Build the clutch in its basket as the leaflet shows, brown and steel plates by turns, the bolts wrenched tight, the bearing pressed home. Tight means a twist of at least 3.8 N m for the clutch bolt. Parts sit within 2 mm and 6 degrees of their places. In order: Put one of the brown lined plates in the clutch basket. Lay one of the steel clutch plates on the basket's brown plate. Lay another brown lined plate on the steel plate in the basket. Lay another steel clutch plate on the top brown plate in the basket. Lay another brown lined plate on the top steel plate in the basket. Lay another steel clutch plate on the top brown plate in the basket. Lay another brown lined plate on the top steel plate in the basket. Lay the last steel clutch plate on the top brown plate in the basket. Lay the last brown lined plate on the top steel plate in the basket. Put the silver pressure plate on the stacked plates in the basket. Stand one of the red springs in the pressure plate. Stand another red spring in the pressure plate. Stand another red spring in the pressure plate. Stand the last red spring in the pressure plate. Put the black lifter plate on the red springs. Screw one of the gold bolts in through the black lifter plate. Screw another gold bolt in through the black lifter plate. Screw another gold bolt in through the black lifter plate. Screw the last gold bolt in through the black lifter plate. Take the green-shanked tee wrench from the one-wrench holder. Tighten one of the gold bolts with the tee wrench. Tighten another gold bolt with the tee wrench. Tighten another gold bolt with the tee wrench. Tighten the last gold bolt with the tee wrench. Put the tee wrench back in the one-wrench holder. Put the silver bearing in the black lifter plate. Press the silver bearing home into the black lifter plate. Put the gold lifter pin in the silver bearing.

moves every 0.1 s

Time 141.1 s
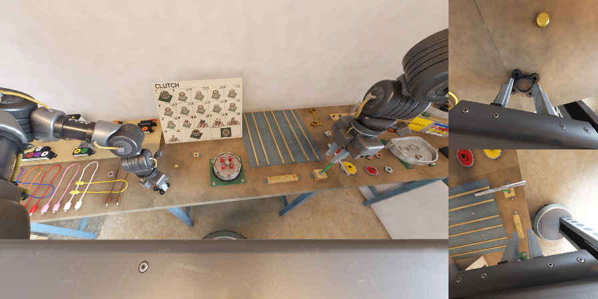C554 R586605315501600500512500401018e637518287 L430662314500600500590500456035e379558313 E500554

hold
L500498500
L500491500
L503481500500499500500
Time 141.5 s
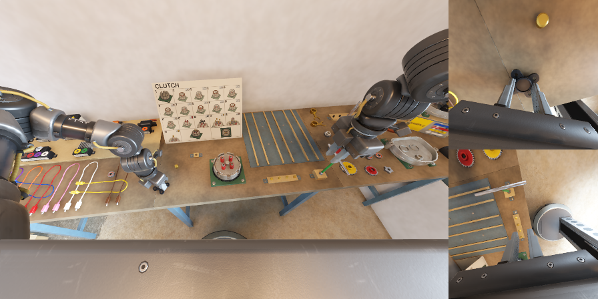C554 R586605315501600500512500401018e637518287 L430660314500600500590500456034e379557313 E500554

L512471503500497500500
L523465506500495500500
L537469510500492500500e535474521
L547478513500490501500e547481526
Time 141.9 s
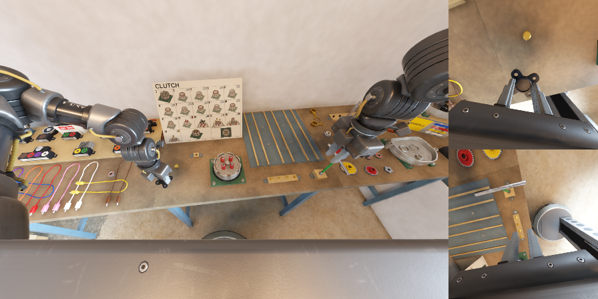C554 R587605315501600500512500401018e637517288 L439647316500600500593500463034e387547318 E500554

L553483515500488501500e553485526
L554485515500488500500e553487521
L554487515500488499500
L554487514500488499500
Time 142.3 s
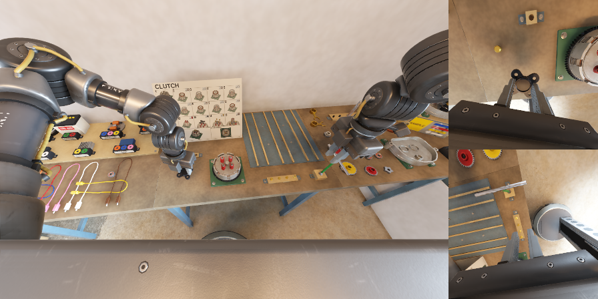C554 R586605315501600500512500401018e637518288 L462641323500600500598500480034e409542328 E500554

L554485514500488500500
L554485515500488500500
L554486515500488500500
L553487514500488500500e550491500
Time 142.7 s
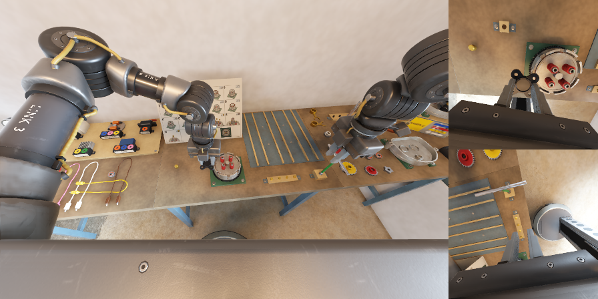C554 R586605315501600500512500401018e637518288 L486635329500600500600500498034e431540331 E500554

L547491513501490500500e546494498
L540496511501491499500
L524506507500494499500
L510514503
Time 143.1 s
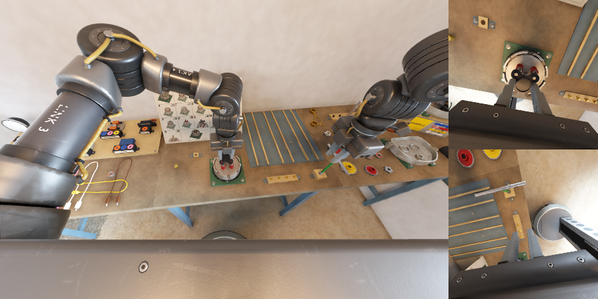C554 R586605315500600500512500401018e637518288 L502633334500600500599500511034e446539330 E500554

L502511501
L499504500
L499500500501500500500
hold
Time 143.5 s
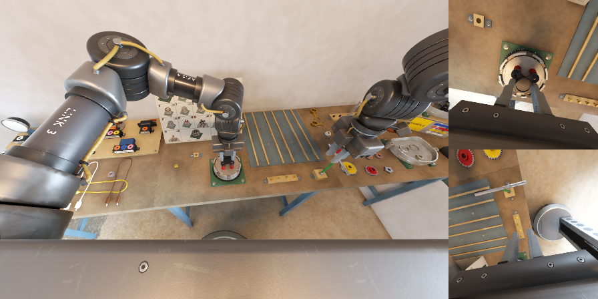C554 R586605315501600500512500401018e637518287 L503636334500600500599500511034e448542330 E500554

hold
L500501500
L501503500
L501505500
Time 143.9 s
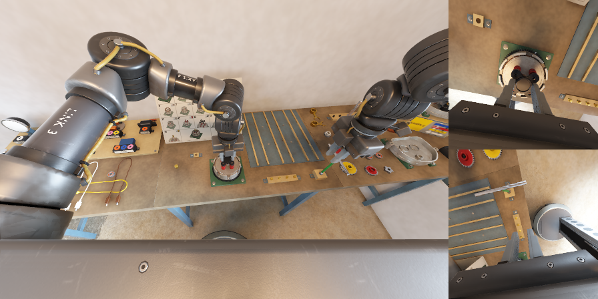C554 R586605315500600500512500401018e637518287 L503637334500600500599500511034e448542330 E500554

L500505499
L500503499
hold
hold
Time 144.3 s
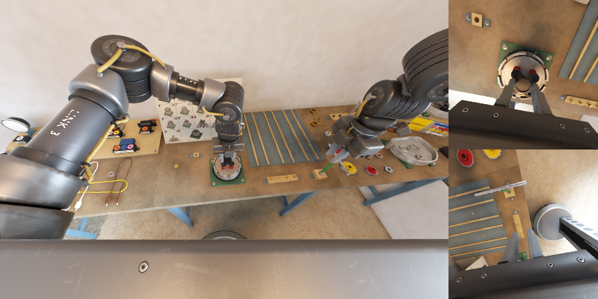C554 R586605315500600500512500401018e637518287 L503638334500600500599500511034e448543330 E500554

R494508501500489500506 L500501500500500500510
R487517502500477500500 L500499500500500500509
R479529504500462500500 L499491500
R472537506500449500500e477516536 L495481500
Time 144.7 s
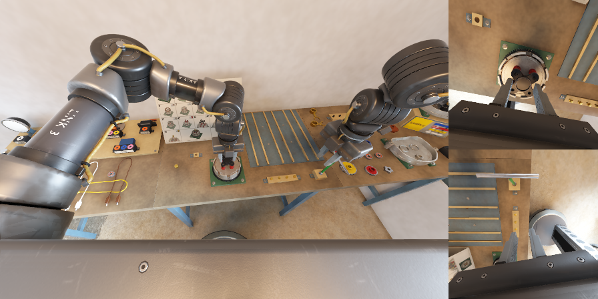C554 R581612316501600500542500409024e633521295 L503637334500600501599500511043e448542330 E500554

R468541507500443500500e471520540 L481477497
R467542507500442500500e470523539 L465478493500499500500
R467542506500442500500e469528536 L451483490499498500500
R468541506500443500500e467530533 L443489489499498500500
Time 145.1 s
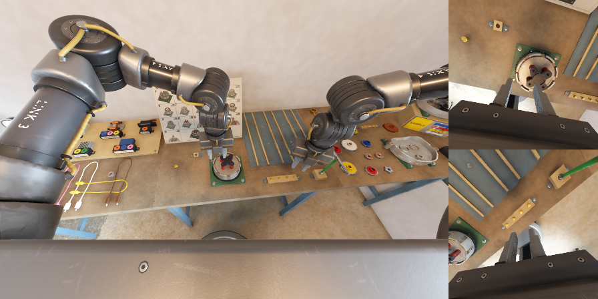C554 R568630319501600500596499472024e620531311 L490628331500600500599500513043e434535330 E500554

R468542506500443501500e467532529 L440492488500498500500
R470539506500445501500e469530524 L441492488500498500500e444487488
R477532504501456501500e474525517 L441492488499498501500e447480483
R484521503501470501500 L442491488499498500500e447482479
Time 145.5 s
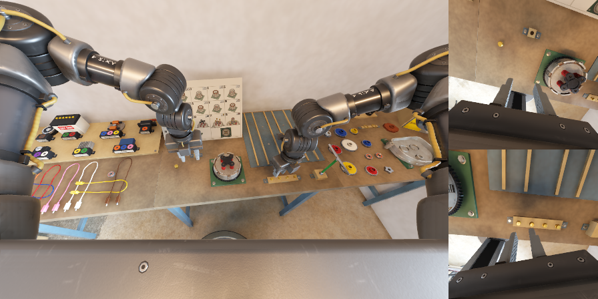C555 R556646321500600500588500548024e607543322 L465624326500600500599500516043e410529325 E500554

R492510502501484500500 L443491488500497500500
L442491488
R500500500 L441492488499498501500
L441491488499498501500
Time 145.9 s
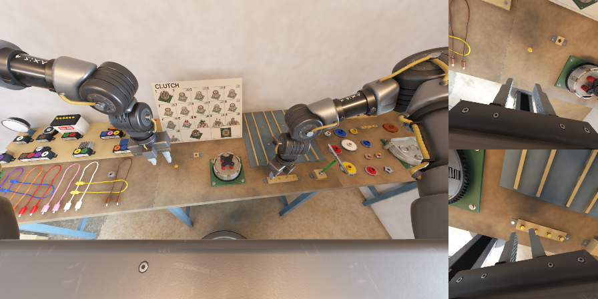C554 R554649322500600500580500560024e604545323 L440621321500600500598500519043e385527313 E500554

L442491488500498501500e447499457
L445492488500498500500e452500454
L458494491
L472496494
